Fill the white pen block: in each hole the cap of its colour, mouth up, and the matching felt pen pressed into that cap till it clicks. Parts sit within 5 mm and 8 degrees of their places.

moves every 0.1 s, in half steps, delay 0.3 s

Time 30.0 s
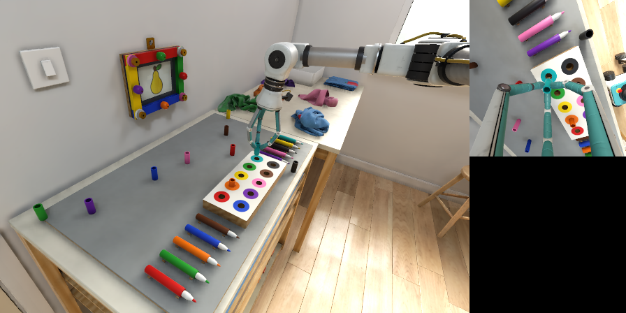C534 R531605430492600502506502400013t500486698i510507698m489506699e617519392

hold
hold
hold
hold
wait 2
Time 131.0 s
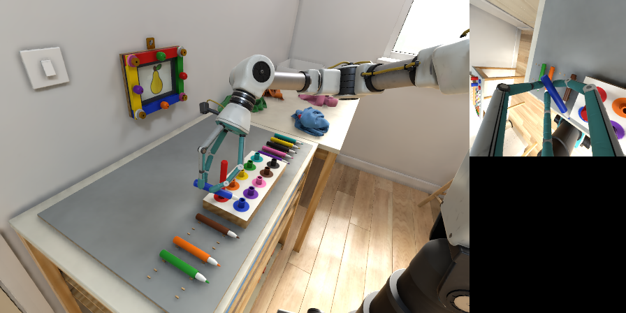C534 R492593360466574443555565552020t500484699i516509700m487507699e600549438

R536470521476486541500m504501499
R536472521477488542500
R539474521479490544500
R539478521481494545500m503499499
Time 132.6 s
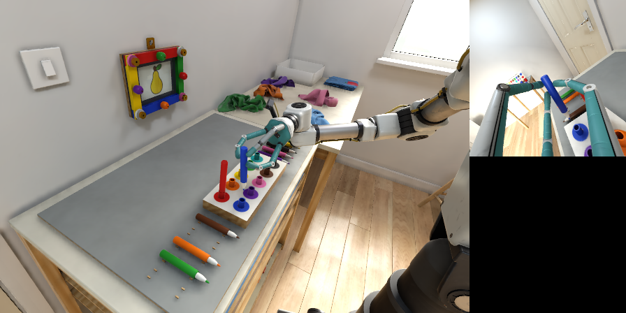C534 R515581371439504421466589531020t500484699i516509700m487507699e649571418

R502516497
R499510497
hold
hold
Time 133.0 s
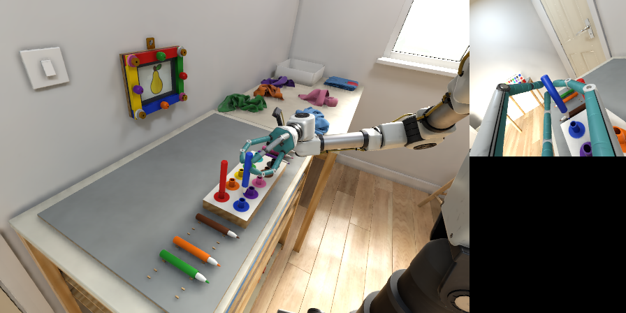C534 R517584371438501422461586532020t500484699i516509700m487507699e650573414

hold
R499510497499498502500
R499522497498498503500
R499534497
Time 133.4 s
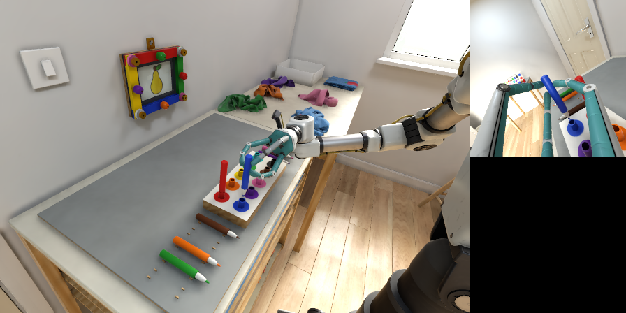C534 R517585371438501422461586532020t500484699i516509700m487507699e650574414

R501538498
R501540498
R502542497
R501536498
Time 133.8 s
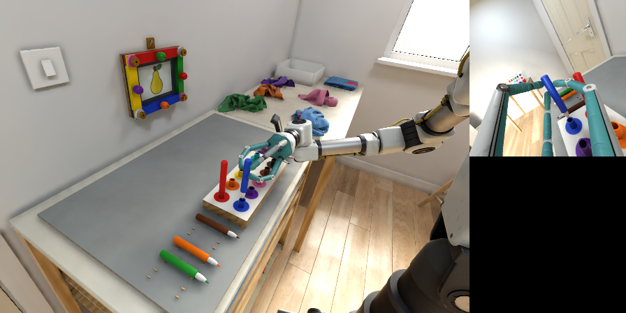C534 R517590371438500421460586531020t500484699i516509700m487507699e649576412

R501526498
R499514497
hold
hold
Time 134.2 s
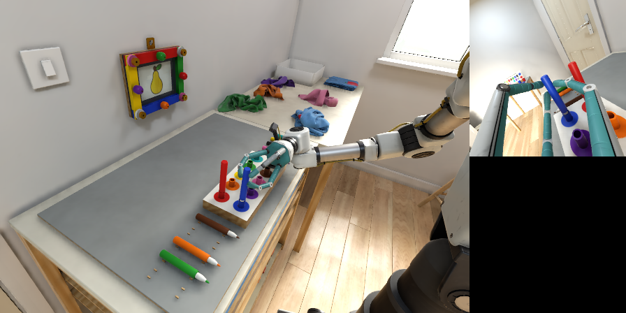C534 R517596371438499421460586531020t500484699i516509700m487507699e648578410

hold
Rm503502500
hold
Rt500501500i496499499m501501500
R503498499t500499500i499500500m500500499
Ri501501500m499500500
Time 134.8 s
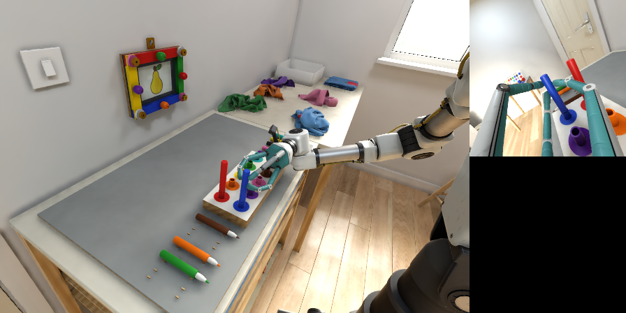C534 R517597371438500421460586531020t500484699i517508700m487506699e647579410

R504498500t500498500i501501500m498501500
R503498502t500498500i502501500m498502500
R505498503t500497500i502501500m497502500
R507486504499500497500t500494500i504503499m493505500
R512466508500500493500t500494501m493505501
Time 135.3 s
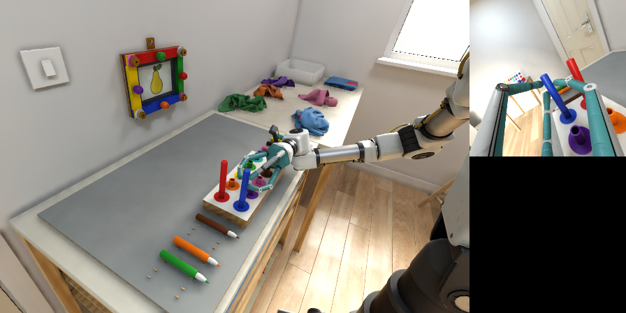C534 R517597371438500421460586531024t500482699i519509700m485506698e648579410

R515444510501500484500t500495501e527446543
R513432509504502472500m498502501
R509430504506502461500
R502436497509502453500
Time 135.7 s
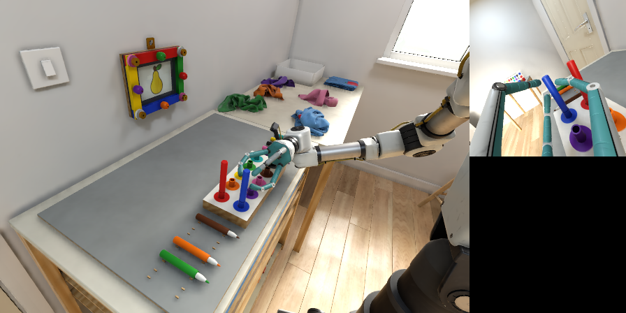C534 R519593373438502421463587531037t500475700i523512699m478511699e650575412

R495444490510504452500m500501500
R489454483510504452500
R484464480510506454500i500501500
R483472479513506458500
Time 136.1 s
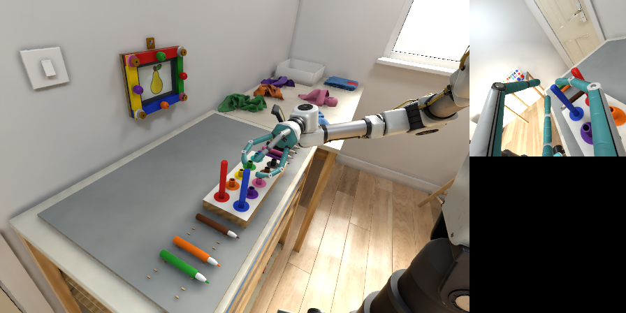C534 R520585373440519422484592535038t500475700i523512699m478512699e652560425

R481478478513508461500
R479482477514508464500
R477486476513508465500
R476490475515508467500
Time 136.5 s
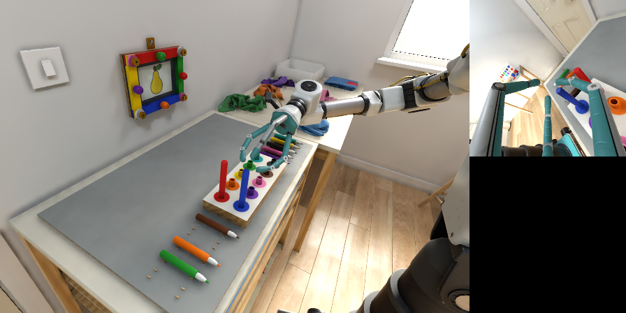C534 R517581370444538426507591541039t500475700i523513699m478513699e646549435

R472492473513510468500
R470494469516512468500
R467498467516512468500
R463500464517514466500
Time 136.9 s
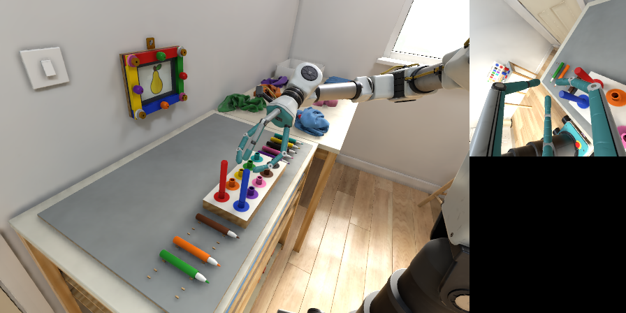C534 R514581367450553432525584547039t500475700i523513699m478513699e636545439

R461506461520516465500
R457508456521518464500
R452514452523522465500
R447518449524526463500
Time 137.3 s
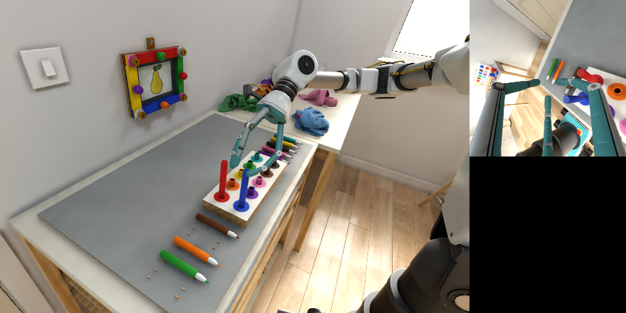C534 R509582362456567440543574552039t500474700i523513699m478513699e620545441

R444524447526528464500
R443528444527530462500
R443534444527532465500
R443538444526534467500
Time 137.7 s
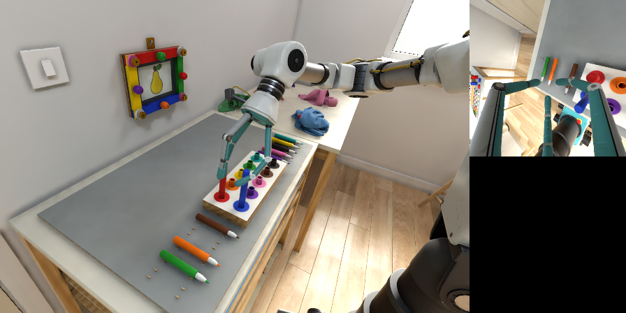C534 R501586356465582455563557553039t500474700i523513699m478513699e597545439

R446544448525536469500
R446548451524538470500
R449552453523540472500
R452554457522540474500
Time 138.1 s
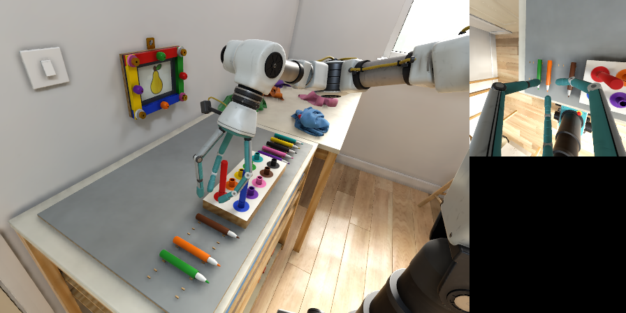C534 R493593348475593472581536547039t500474700i523513699m478513699e572544429

R456558462519542474500
R459562468518544476500
R464564474517544478500
R470568480516542479500
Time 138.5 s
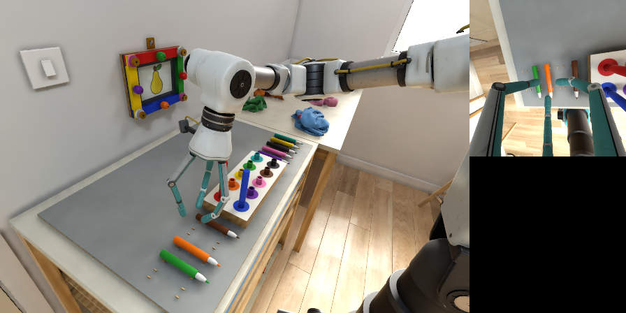C534 R485602343486598488594517531039t500474700i523513699m478513699e555545416

R477562488511536483500
R484554495508528488500
R491540496504518493500
R497532498
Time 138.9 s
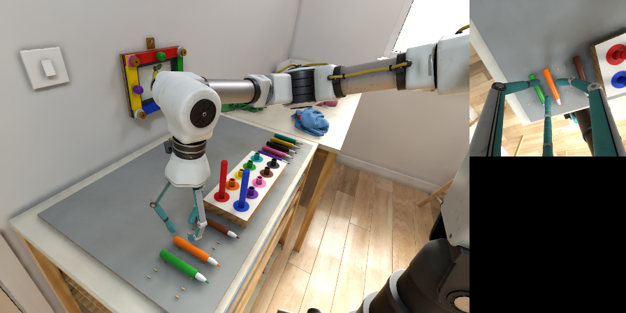C534 R481613340497600498600503509039t500474700i523513699m478513699e546547404

R499524497
R501518498
R501510498
hold
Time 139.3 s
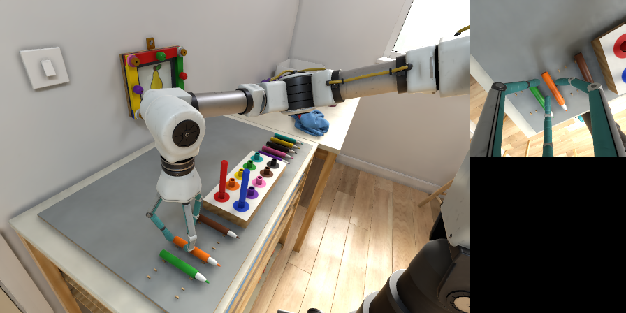C534 R480620340500600500600500501039t500474700i523513699m478513699e545549401

hold
R499500497
hold
hold
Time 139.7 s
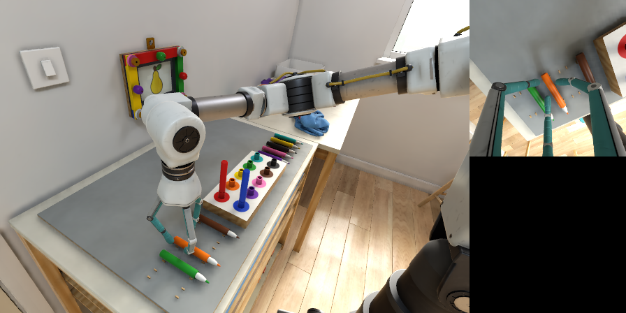C534 R480621340500600500600500501039t500474700i523513699m478513699e545549401

R501498498
hold
R501508498t500505500i496498500m504497500
R499524497502500501500i491495500m508495500
R499532497t500506500m504497500
R499526497t500505500i496498500m504498500
R499516497t500503499i499499499m503499499
R501510498t500504498i496497498m506497498
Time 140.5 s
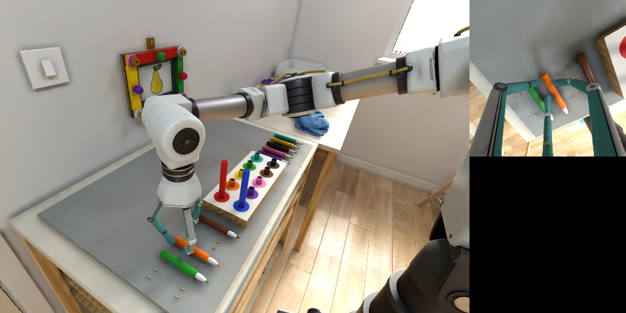C534 R480623340500600500600500501027t500479700i517510699m483510699e546550400

hold
R501502498t500503500i494496499m505498499
R503486499
R506460502499498502500
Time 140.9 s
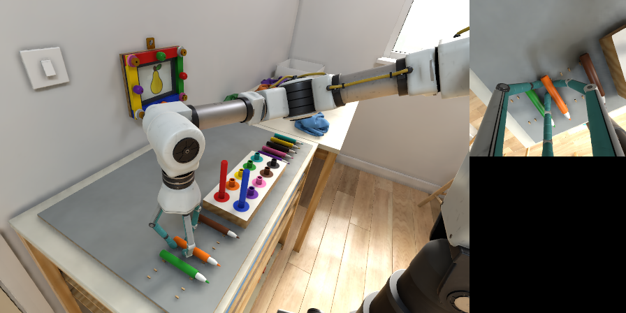C534 R479626340500600500600500501021t500483698i516510699m486507698e546551400

R512426508496490502500
R520390517490480505500t500502499
R526370529483470508500
R533364541479464510500
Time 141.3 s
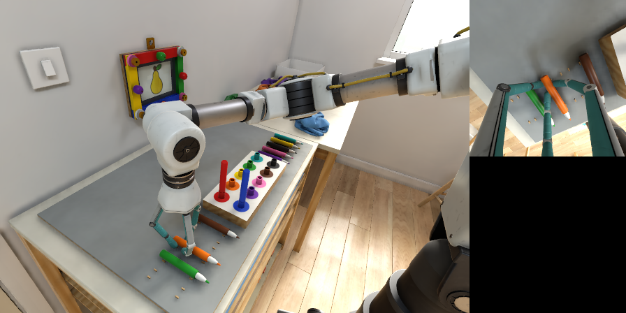C534 R480623340499600500600501502020t500484699i516509700m487507699e546549402

R536370552476460515500
R538380558474460519500
R539390566473460520500
R539400568470462524500
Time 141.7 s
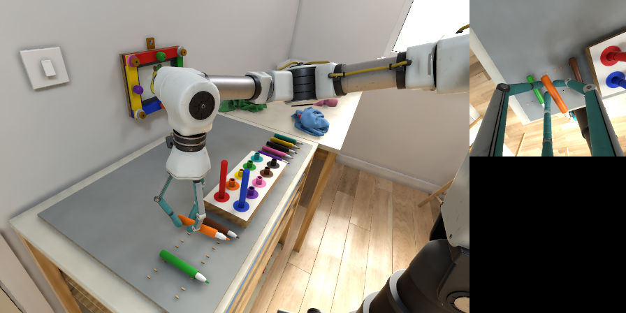C534 R483604345495599491598506517020t500484699i516509700m487507699e552542414

R540412571471464526500
R540424571472468529500
R538434570472470532500
R536444569473474535500
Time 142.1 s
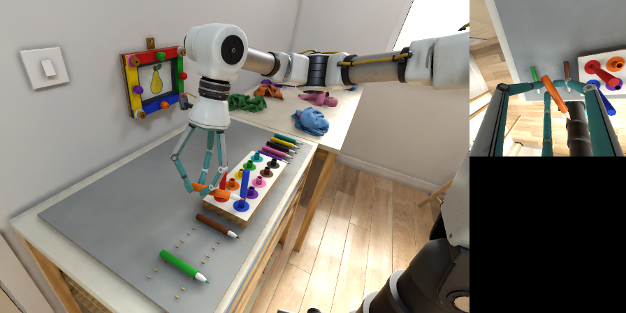C534 R488588353488596476592520534020t500484699i516509700m487507699e563540425

R536454566472476536500
R535464563472478539500
R535474561473478542500
R532482557476480544500
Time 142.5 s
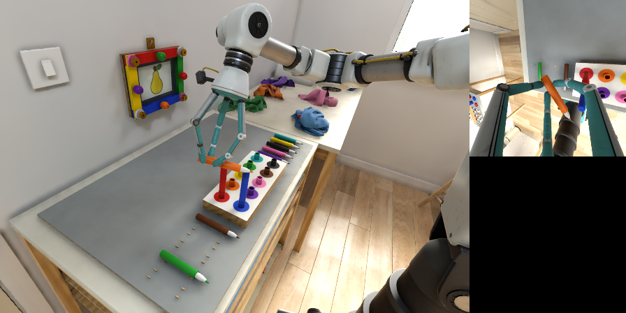C534 R494575365476587456578544544020t500484699i516509700m487507699e587541438

R531488551478482545500
R529494547480484546500
R528500542481486547500
R524506540481486547500
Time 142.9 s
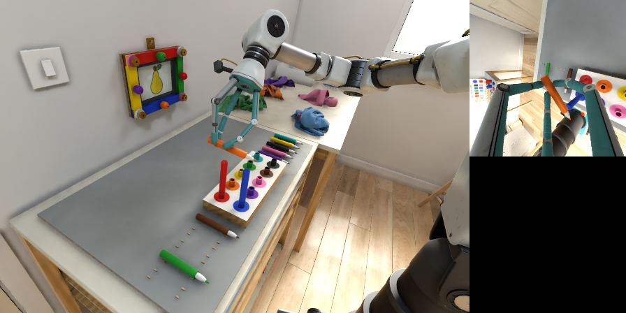C534 R499570374464572441560566544020t500484699i516509700m487507699e608546440

R525510535483486548500
R522514533486488548500
R522518529487488549500
R520522527489490550500
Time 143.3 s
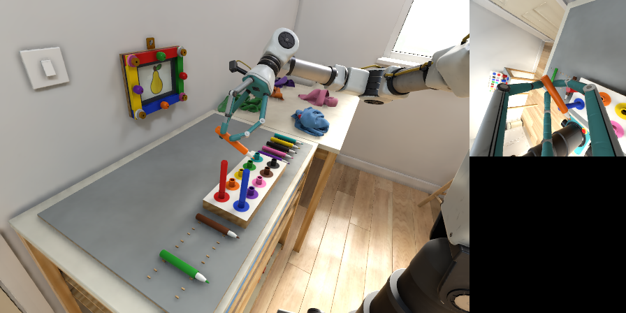C534 R502569381453554430538584540020t500484699i516509700m487507699e624551438

R520526525491490551500
R519530522491490551500
R519532519492490552500
R520536517495490552500
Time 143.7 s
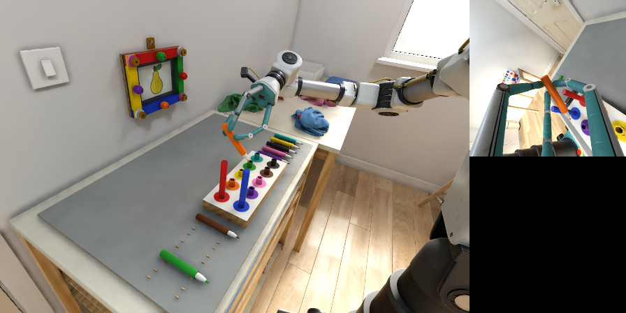C534 R505571385446535424511593535020t500484699i516509700m487507699e633559432

R518540516498490551500
R517544514499492549500
R514544511499492542500
R513538509499494531500
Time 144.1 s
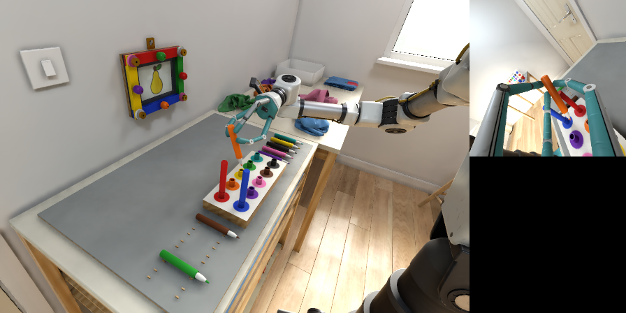C534 R508575389443516420483594531020t500484699i516509700m487507699e635570423

R509532504500496519500
R506526502501498510500
R503522499
R501516498
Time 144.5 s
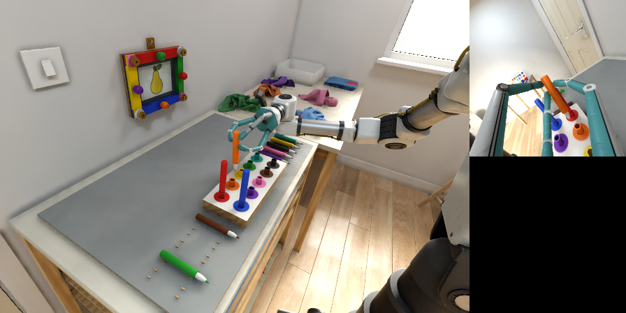C534 R510581391444503417462588529020t500484699i516509700m487507699e634577416

R499510497
hold
hold
hold
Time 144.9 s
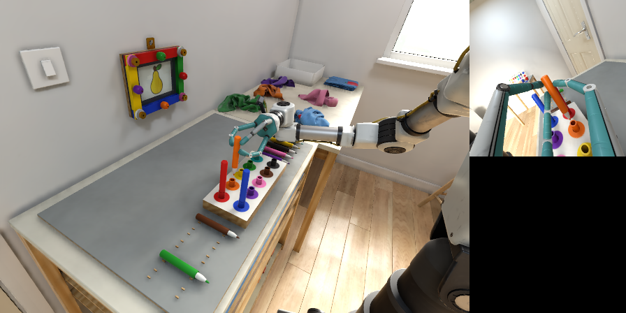C534 R510585391444501417459586529020t500484699i516509700m487507699e633579415

R502498497
hold
R502500497
R499510497499500502500
R498520499496500502500
R498530499
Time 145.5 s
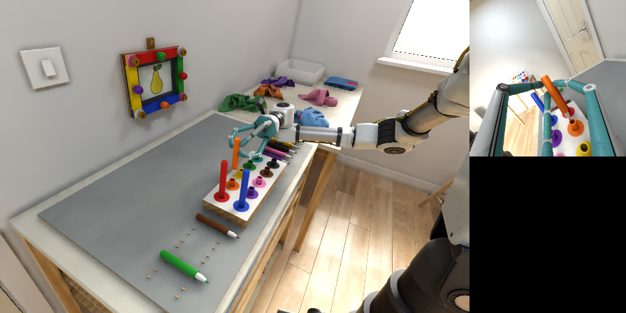C534 R510586391444501417459586529020t500484699i516509700m487507699e633579415

R498534499
R499540497
R500542496
R500536496
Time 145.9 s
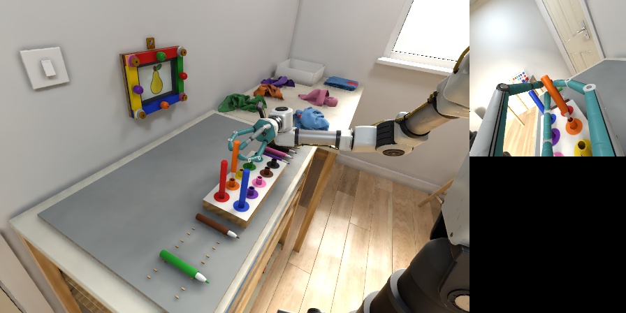C534 R510590392444499417458586527020t500484699i516509700m487507699e631580413

R501526498
hold
hold
hold
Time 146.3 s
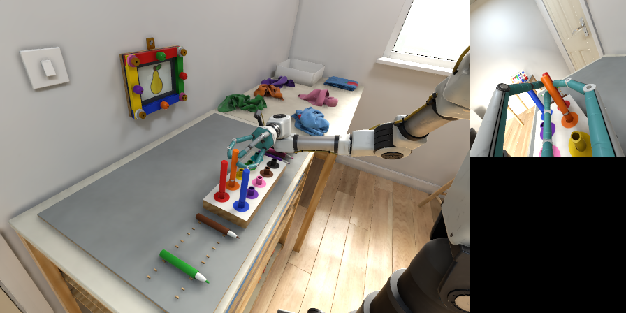C534 R510596391444499417458586527020t500484699i516509700m487507699e630582412

hold
Ri495499499m502500500
R503498499t500501500i498500500m501500500
Rt500499500i500501500m499500500
R503498502t500498500i501501500m499501500
R503498502t500497500i501501500m498502500
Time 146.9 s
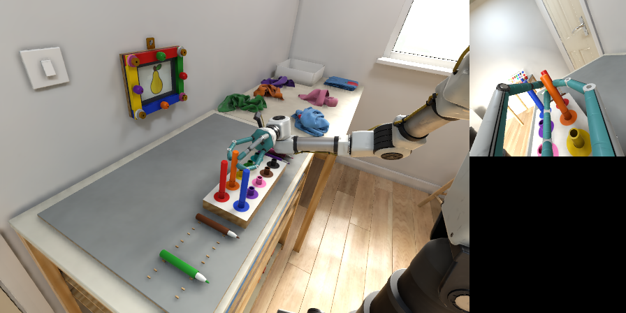C534 R510597392444499417458586527020t500484699i518509700m487505699e630582412

R504498505t500497500i502501500m497502500
R508496513502504494500t500494500i504503499m493505500
R514496526503506485500t500494500m493505500
R521496537505510474500m494505501
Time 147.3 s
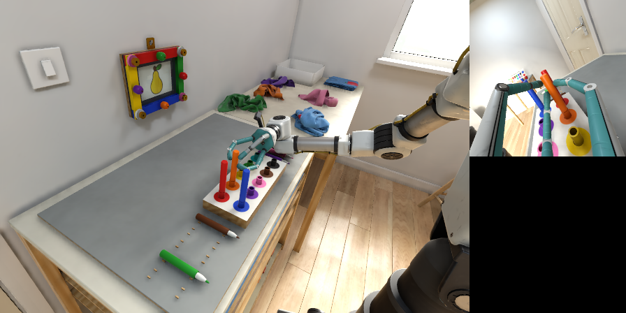C534 R511597392444499417458586527025t500481699i519510700m485507699e630582412

R526498545506514466500t500498501
R528500549508518458500
R530498550508520455500
R530498550510522454500
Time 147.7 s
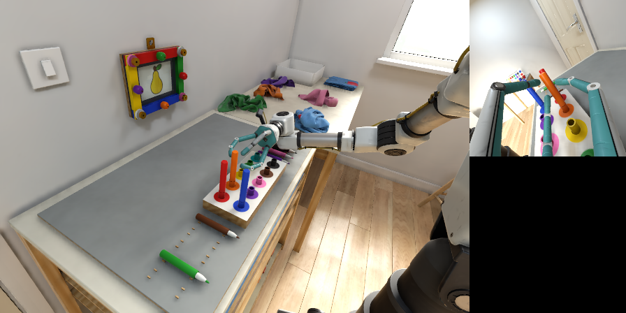C534 R513597398441507420469590531038t500475699i523512699m478512699e635578415

R528500549510522454500
R528500549512522455500
R528502549512522455500
R528502549512522455500
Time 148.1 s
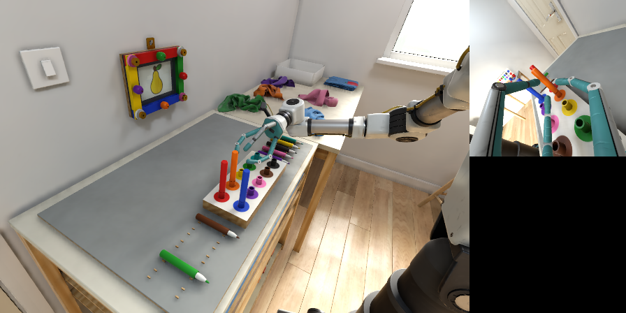C534 R517599407436527428496593537038t500474700i523512699m478513700e644568422

R527504551514524457500
R527504551514524457500
R528504549516524458500
R526506548516526458500
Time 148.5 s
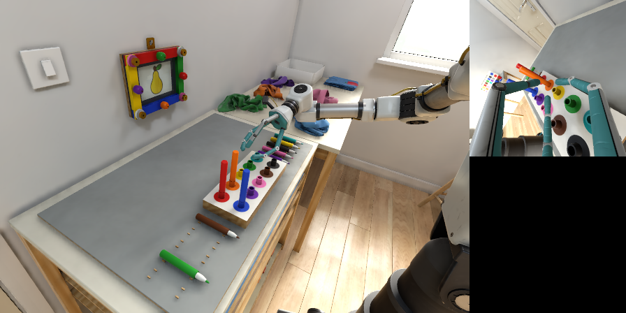C534 R521601416437547438524587542038t500474700i523512699m478513700e650555430

R526508545516526458500
R524508547516526458500
R524508544517528459500
R524510544517528459500
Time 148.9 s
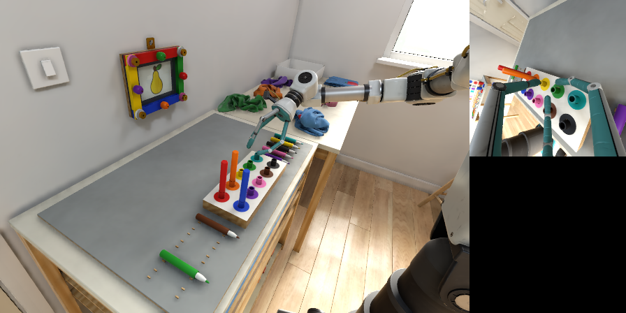C534 R526604425443566451549575544038t500474700i523512699m478513700e652542435

R523510541517530459500
R520512539516530460500
R519512536516530460500
R519514534518530461500
